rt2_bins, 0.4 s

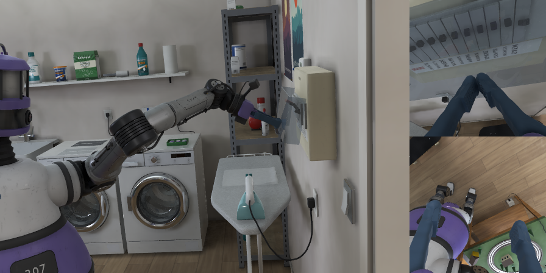R 398 -171 1335, 0 0 -100, 0 -100 0, 100. L 408 691 1339, 57 66 -49, 76 -65 0, 0. Camera 1297 -308 1584, -76 62 -20, 64 77 -8

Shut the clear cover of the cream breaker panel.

0 128 128 128 128 128 128 0 137 138 119 137 120 128 255
